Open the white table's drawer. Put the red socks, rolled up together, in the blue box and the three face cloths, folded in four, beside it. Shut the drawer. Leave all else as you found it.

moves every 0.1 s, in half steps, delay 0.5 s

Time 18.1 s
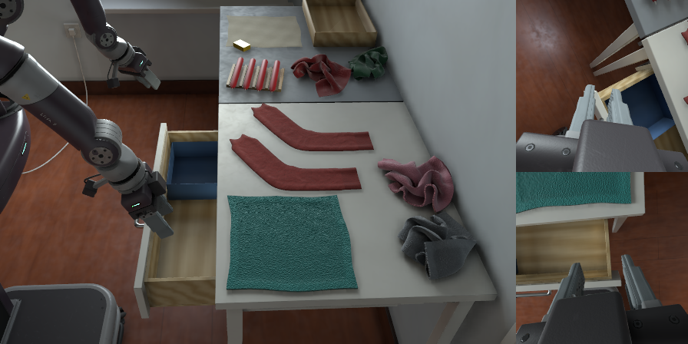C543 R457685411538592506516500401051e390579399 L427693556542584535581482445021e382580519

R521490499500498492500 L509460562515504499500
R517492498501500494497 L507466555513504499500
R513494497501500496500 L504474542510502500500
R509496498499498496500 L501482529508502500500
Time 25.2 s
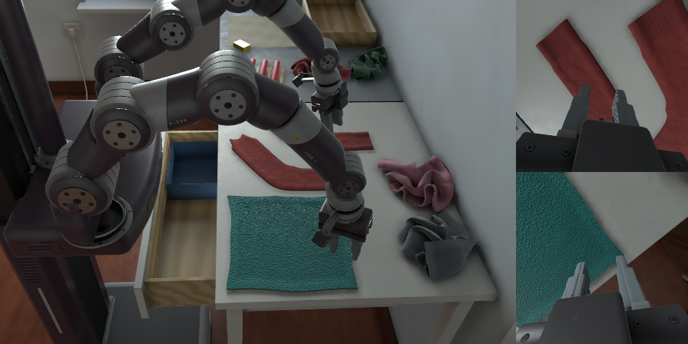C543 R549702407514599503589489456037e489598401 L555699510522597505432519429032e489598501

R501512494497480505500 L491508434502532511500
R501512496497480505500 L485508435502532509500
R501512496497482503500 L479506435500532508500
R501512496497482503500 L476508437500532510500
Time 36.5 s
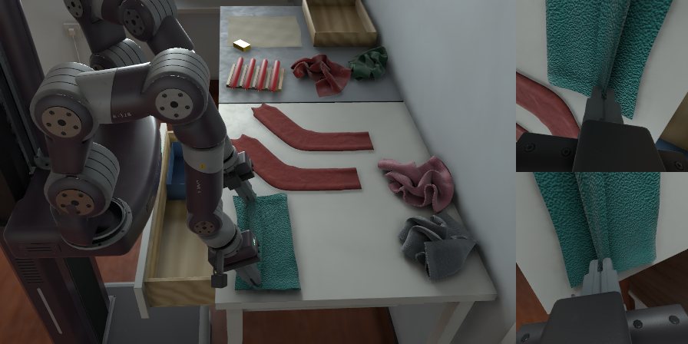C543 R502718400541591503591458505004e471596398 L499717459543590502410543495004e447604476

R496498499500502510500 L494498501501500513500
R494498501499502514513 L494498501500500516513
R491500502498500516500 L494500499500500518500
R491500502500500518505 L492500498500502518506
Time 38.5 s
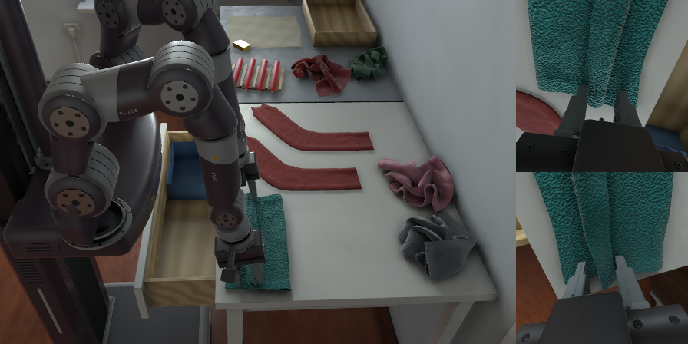C543 R498718400518598500598482505036e473593399 L496717459516599501401516495036e469594468

R482498500e488500499 L482498500e493502502
R480498499 L480498499
R478498499 L478498499
R473500500 L475500500
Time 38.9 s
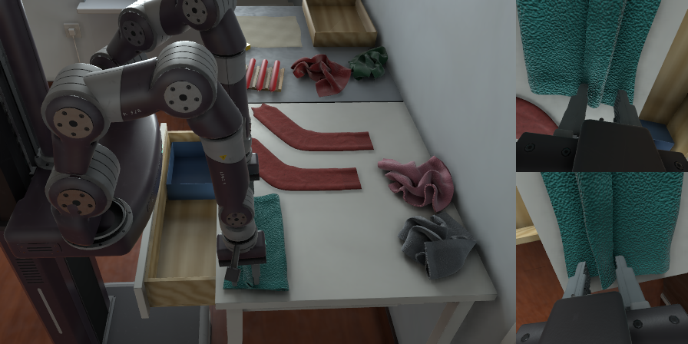C543 R496718400508600500600492506036e473593399 L493717459507600500400507494036e477592465

R473500500 L473500500
R476500498 L473500500
R480498499 L479500501
R484498500 L484498500
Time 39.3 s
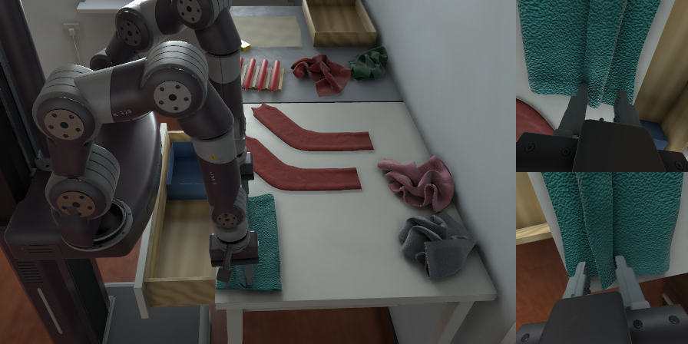C543 R492718399508600500600492505036e470593398 L490717459506600500400506494036e474591465

L490498500
R496500501
hold
hold
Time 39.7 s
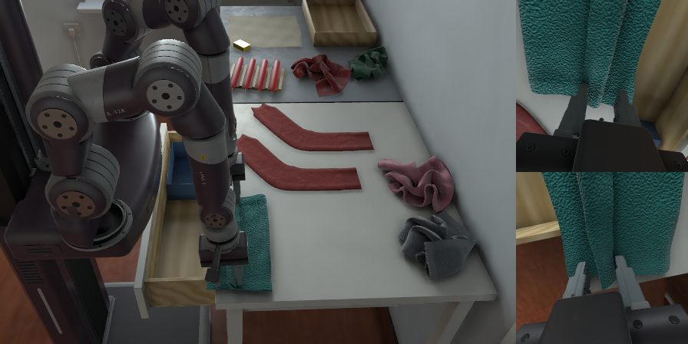C543 R487718399508600500600492505036e468592398 L484717458507600500400507494036e469592465

hold
R498498500
R498494500500500502500 L498496501500502502500
R498488500499500504500 L498490501501502504500
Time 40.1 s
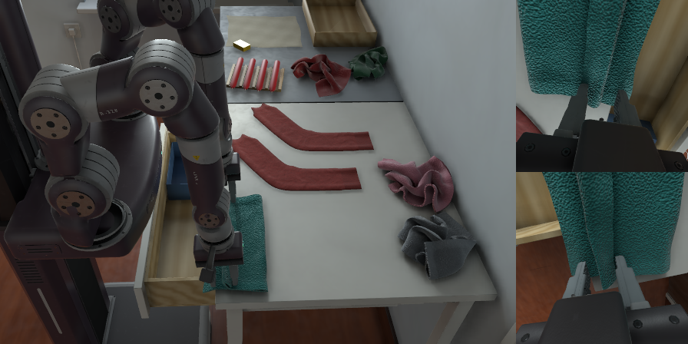C543 R485718399508600500600492505036e466593398 L482717458507600500400507494036e467591465

R496488499499500504500 L500490500501500504500
hold
L498498501
hold
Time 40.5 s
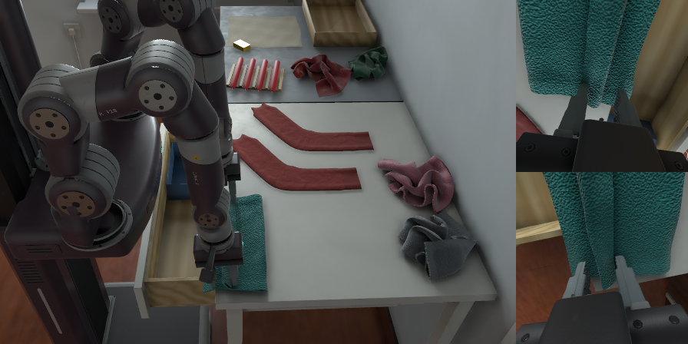C543 R485718399508600500600492505036e466593398 L482717458506600500400506494036e467591465

Le493502504
R500498500 Le490502506
Le486504507
Le481504512
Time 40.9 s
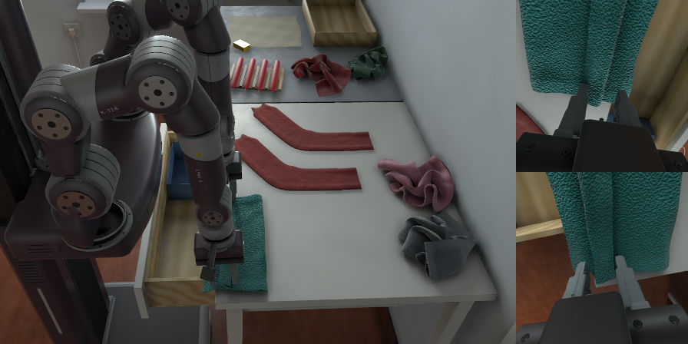C543 R485717399505600500600495505036e466591398 L482716458504600500400504495036e470590464

R498498501500500502495 L500498500500500500495e473506516
R500488502500500508500 L501488502501500506500
R501478502499500512493 L504480501501500513488e497490514
R509482506500500510500 L507486498501500513500e506492493
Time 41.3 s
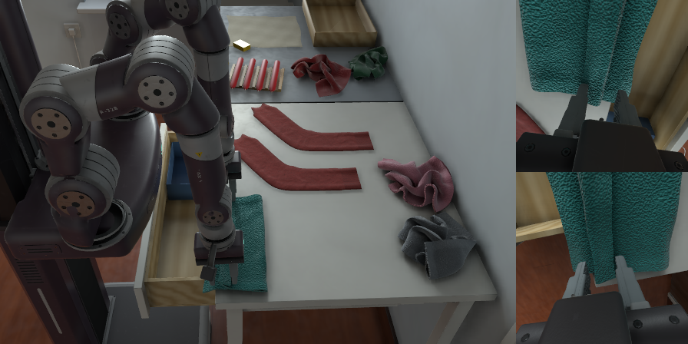C543 R485716399505600500600495505036e466591398 L482715458504600500400504495036e470590464

R514490512501500506490 L514492491501500513493
R524494520501500504490 L522496477
R530496530500500502496 L527496463493502511492
R531498532 L533496465
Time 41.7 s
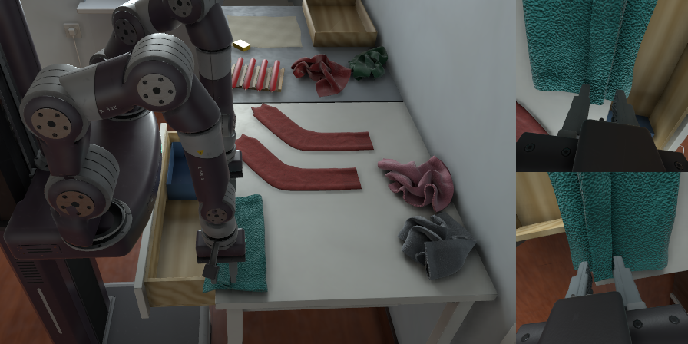C543 R485715399502600500600498505024e466590398 L483714459502600500400502495024e471588464

R530498530 L533498475
R523506522 L525506483
R515518514 L517516490
R508522508 L512520495
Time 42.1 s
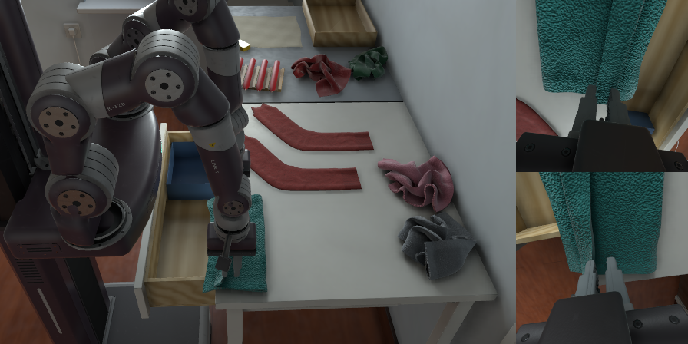C543 R490713403497600499600503505010e469590401 L488712455497600500400497495008e474588464

R505520503500500498503 L504518499500498500503
R501512502500500498503 L500510500500498498503
R498504501500500500495 L500504500500500498497
L498500501
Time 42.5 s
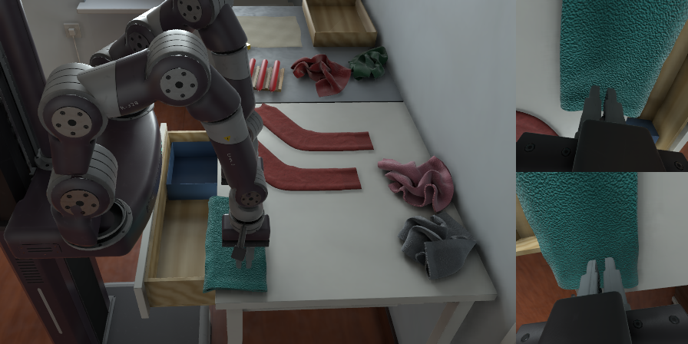C543 R496715408497600499600503505010e472593404 L494714451496600500400496496008e476591462

R498498500 L498498501
hold
hold
hold
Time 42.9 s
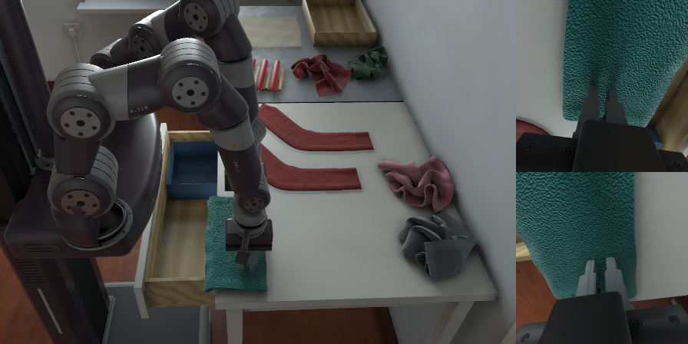C543 R497718408497600500600503505011e474595404 L495717451497600500400497495006e478593461

hold
L498500501
R498500501
L498500500
L498500500
R500500500 L500500500
R510500500 L510500502
R520500501 L520502503
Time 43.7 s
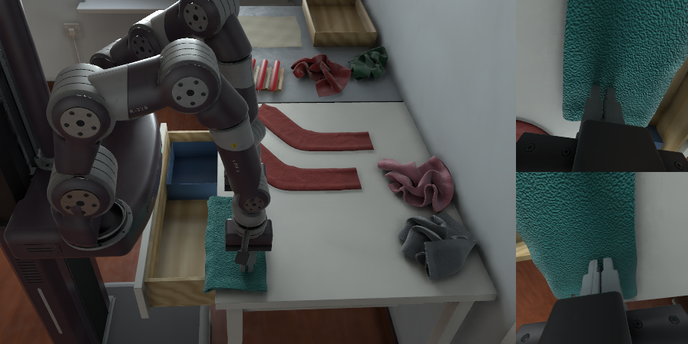C543 R497718408497600499600503505006e475595404 L495717451497600500400497495007e478594461

R526500502 L526502502
R528500503 L526500502
R528500503 L524500502
R526500502 L526500502
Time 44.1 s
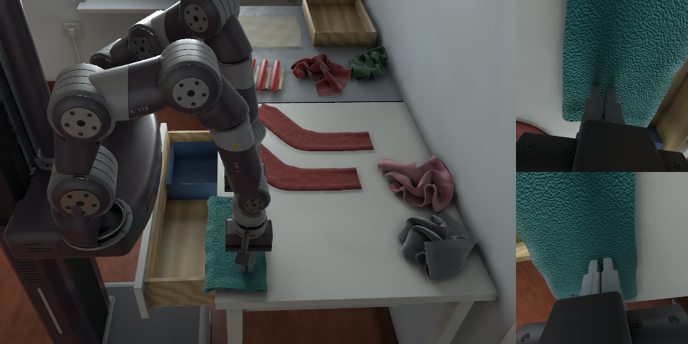C543 R497719408497600499600503505006e475595404 L495717451497600500400497495007e478594461

R526500502 L526500502
R526500502 L526500502
R526500502 L526500502
R526500502 L524500502
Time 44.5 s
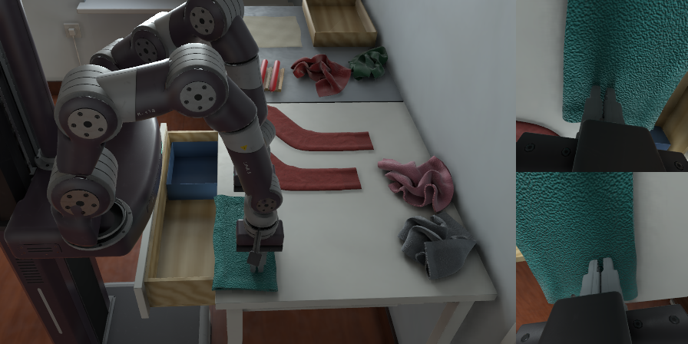C543 R504719408497600499600503505006e478597404 L501718451497600500400497495006e481596462

R516500502 L514500501
hold
hold
R502480500500500498504 L498492501
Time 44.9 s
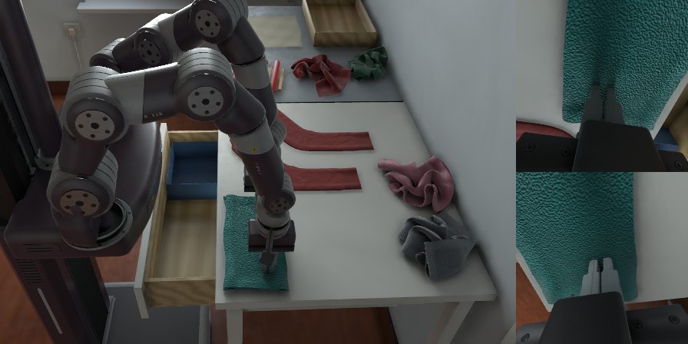C543 R510719409497600499600504505006e481599404 L508718452497600500400497495006e483598464

R508460502500500500509 L500482502500500500504
R514454501500506500500 L500472502
R520460503500512498503 L497466503500500500503
R527472507502520499500 L497468505
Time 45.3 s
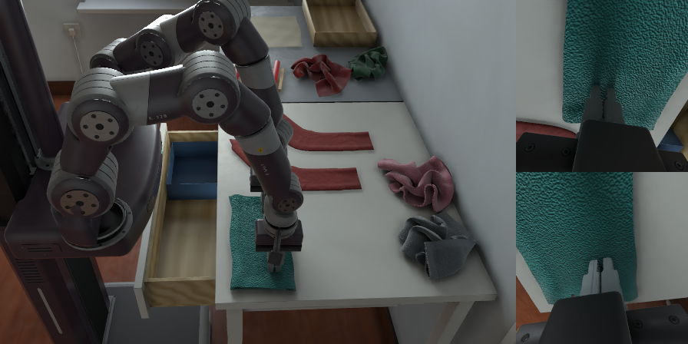C543 R512719409497600499600503505006e481600404 L510718452497600500400497495006e483598464

R532482512502528499503 L498474508500500500503
R536488515500532498500 L500484508500494500500
R538488520501532496500 L500492508500488500500
R540490522501532496500 L498494510500488500500
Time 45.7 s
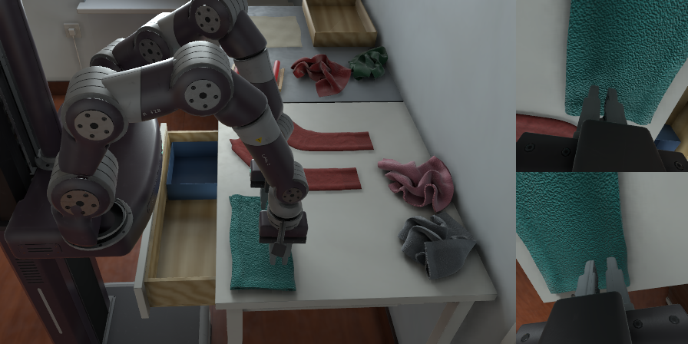C543 R515712409497600500600503502018e479596404 L510714452497600500400497495014e482596465

R541490524501534496505 L497494512500488500505
R543492527503534497500 L499496512500486498500
R544492529503532497503 L501496515500486498500
R546494532501532496500 L501494515500488500500
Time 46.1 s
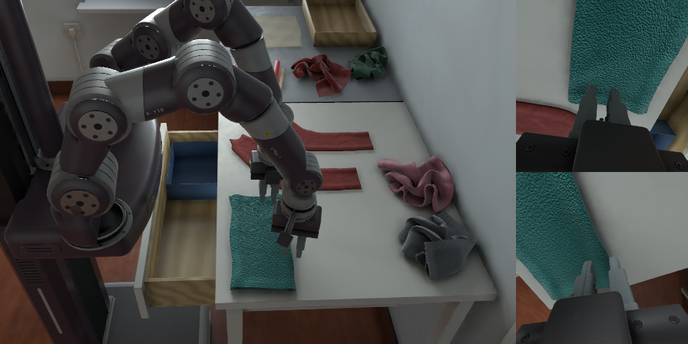C543 R522708412499600501598501481021e480595404 L510709453497600500400497492017e479592467

R546494532501532496503 L500494516500488500505
R546494532503532497500 L502496519500486498500
R546496532503532497503 L502498519500486498500
R546496530501532496500 L502496519500488500500
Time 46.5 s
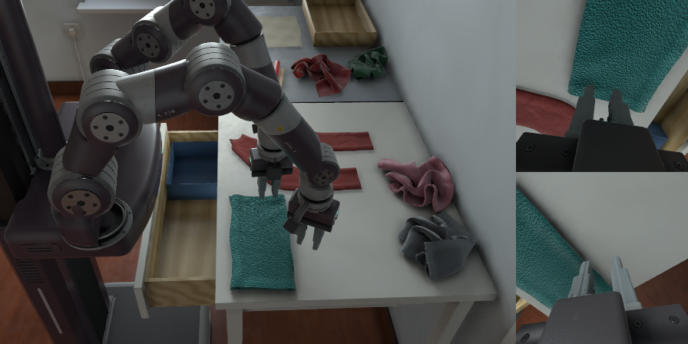C543 R532706417502600502590500457029e483598407 L510709456497600500402497482022e479591469

R546496530501532496500 L501496521500488500505
R544498529503532495500 L503498523500486498500
R545500527504532491503 L503498523502486499500
R545500525504532491500 L502496525502488500500
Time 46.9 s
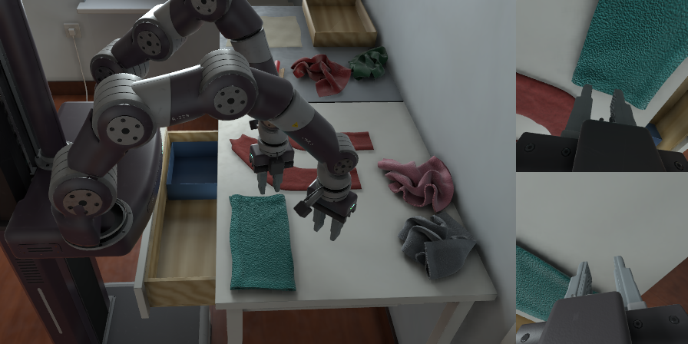C543 R543706424504600503577499436035e488602410 L510708460498600499404498472027e479590471

R545500525504530491500 L502496525500488500505
R545502525505530489500 L504498528500486498500
R545504527505532489500 L504498528500486498500
R547506528507532489500 L505498530500488500500
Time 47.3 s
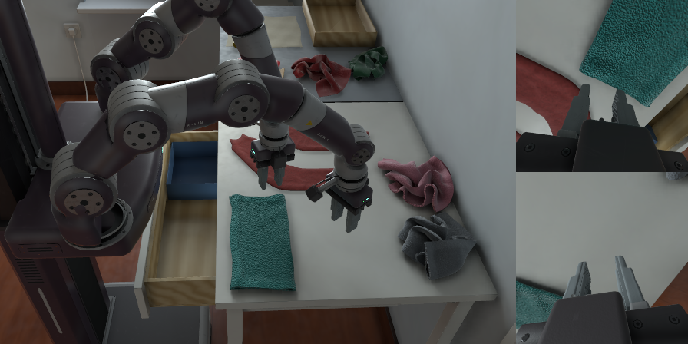C543 R553706431508600503558498419038e492608414 L511707464499600499407499463032e479589474

R547506526505530489504 L505498530500488500504
R543506525504528491500 L503498530502488499500
R538506523504526491500 L504498528502488499500
R531506518504520491500 L503498521500490500500
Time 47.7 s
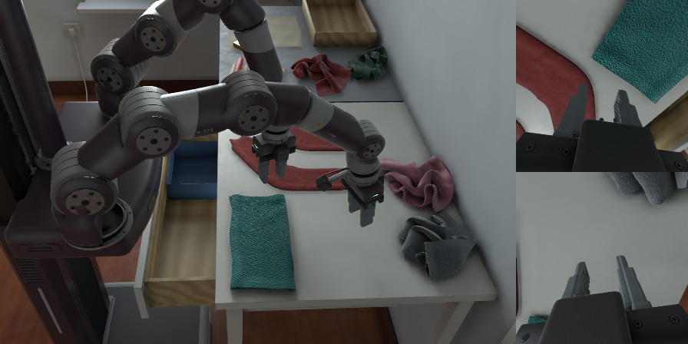C543 R564706436516599503537497407038e496615416 L512707470499600500412499453037e480589477

R524504512503514495500 L503498515500494500500
R513500507501508496500 L500498508
hold
hold
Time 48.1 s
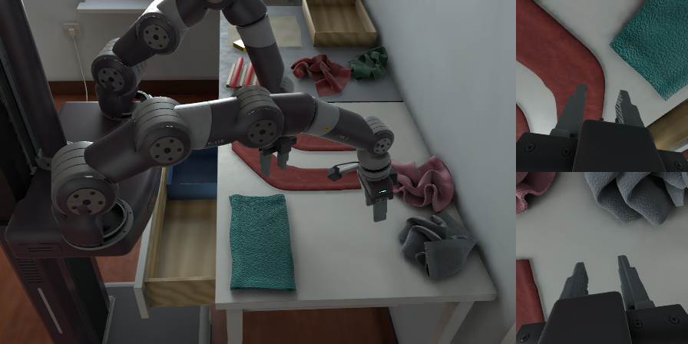C543 R574708442522597502515499401042e499624420 L514707477500600500416500445041e481589482

hold
hold
hold
R497498497
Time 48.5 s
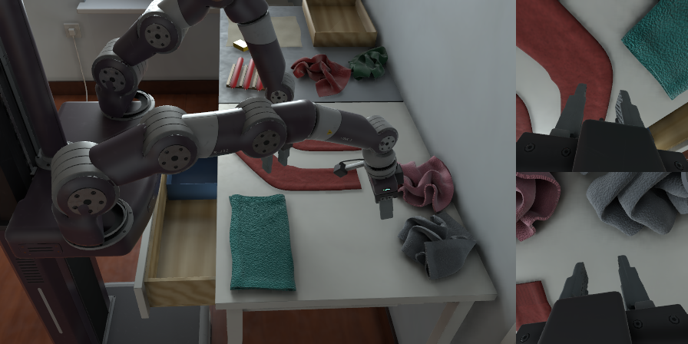C543 R579709445526597501505500400042e501632422 L514707480500600500418500442041e481589484

L499500498
hold
hold
hold
B500503500
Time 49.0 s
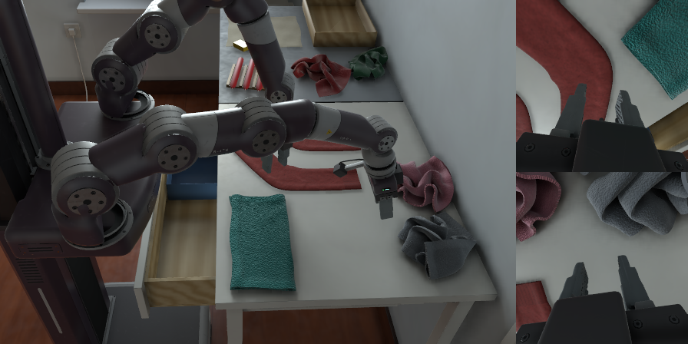C543 R578709445526596501505500400042e501632422 L514707480500600500418500442041e481589484

B500510500
L498498501 B500521500
B499532500
B499542500
B499550500
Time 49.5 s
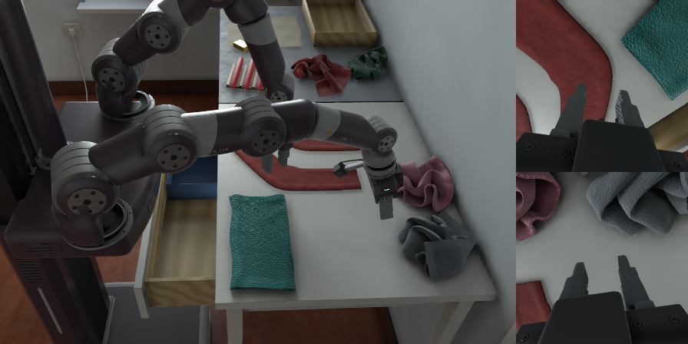C543 R578709445526596501506500400042e501631422 L514707480500600500418500442041e481589484

B500557500
B499561500
B499564500
B499565500
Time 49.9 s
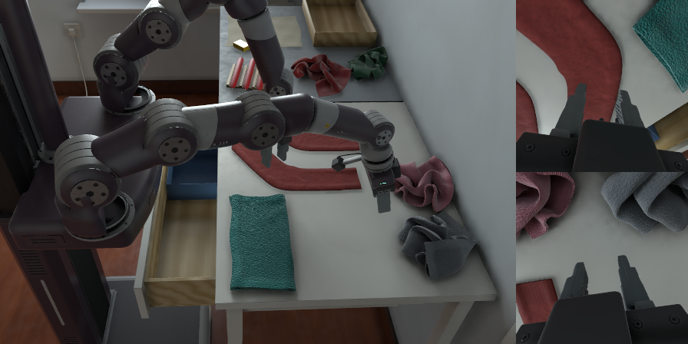C543 R578709455526596502506500400042e500631435 L514707490500600500418500442041e480589497

B499565501
B499562501
B500557500
B500550500
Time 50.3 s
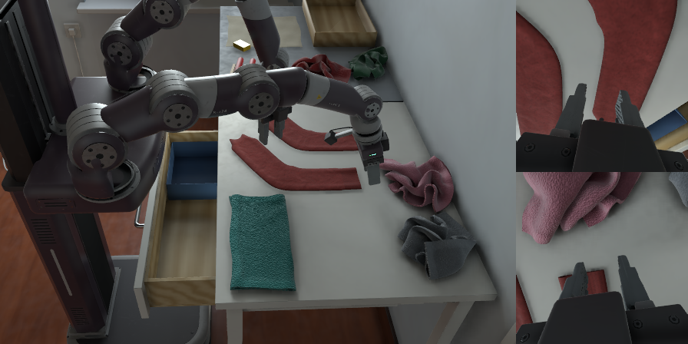C543 R576709481526596502506500400042e498631462 L512707515500600500418500442041e478589523

B499542500
B499532500
B500522500
B500511500
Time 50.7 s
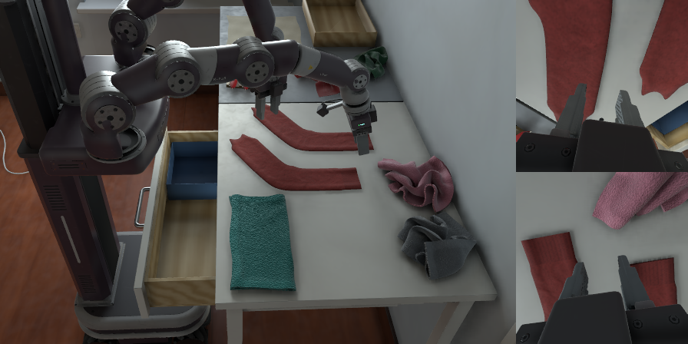C543 R574709506526596501506500400042e497631483 L510707541500600500418500442041e477589545

hold
hold
hold
hold
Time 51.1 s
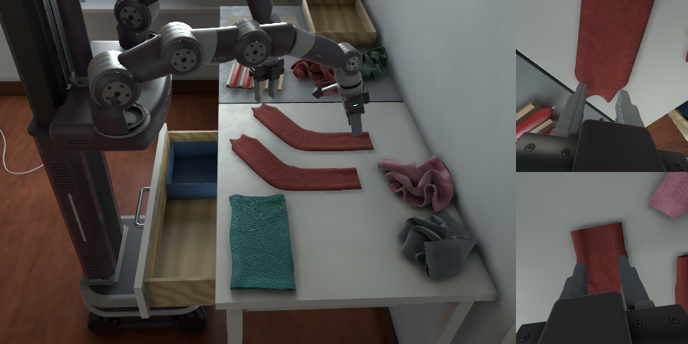C543 R573709525526596501506500400042e495631502 L509707560500600500418499442041e476589563

hold
hold
hold
Le513498499
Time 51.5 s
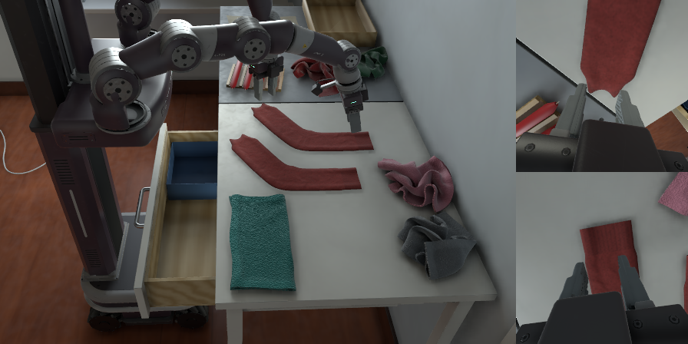C543 R573709527526596502506500400042e495631504 L509707562500600500418500442041e476589566

R499502498 L497504497
R499510496 L497512495
R499522494 L496522491
R501522494 L497526487
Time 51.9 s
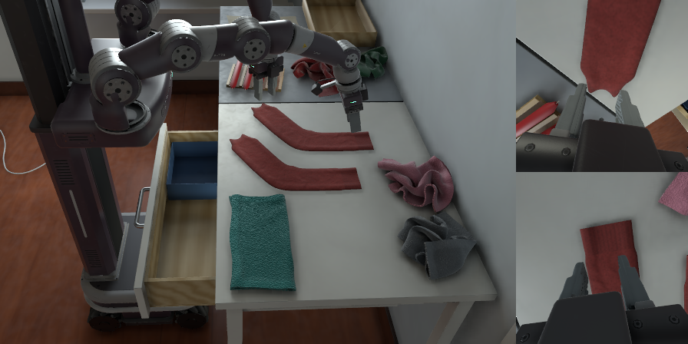C543 R573709527526596501506500400042e495631504 L509707562500600500418500442041e476589566

R502524492 L497528487
R502524492e505524497 L497528489
R499520494e507518498 L496522491
R499512496500502500500e504514499 L496514493
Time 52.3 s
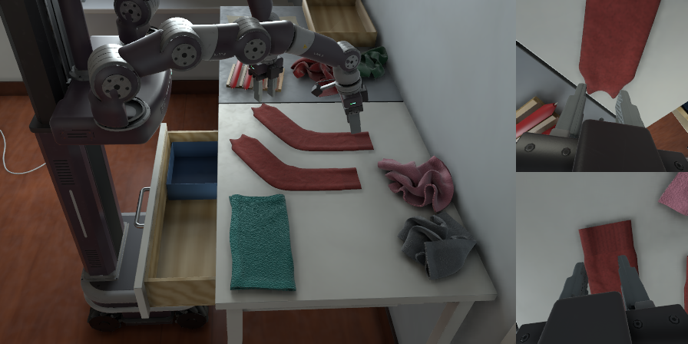C543 R573710527526596501506500400042e496632504 L509709562500600500418500442041e478589566

L497506495
R497500497500500500500
hold
hold
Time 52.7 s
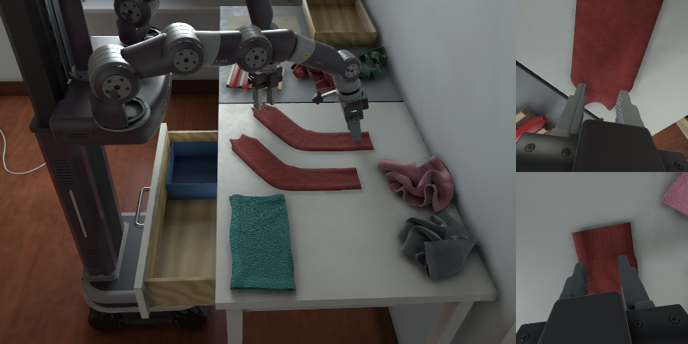C543 R574716526526596502506500400042e497636504 L508715559499600500418500442041e481594563

hold
R498500500 L498500500
R498502500 L498502500
R498504500 L498504500
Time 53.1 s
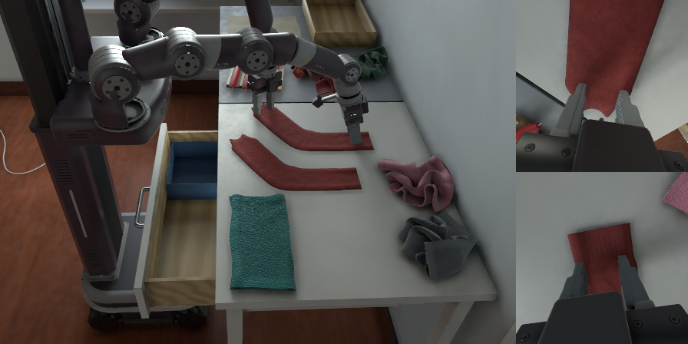C543 R574718525526597501505500400042e497638504 L508717558500600500418500442041e482596563

R498504500
R498504500 L498502500
R498504500 L498504500
R500504500 L498504500
R500504500500500500492 L500504500500500498494
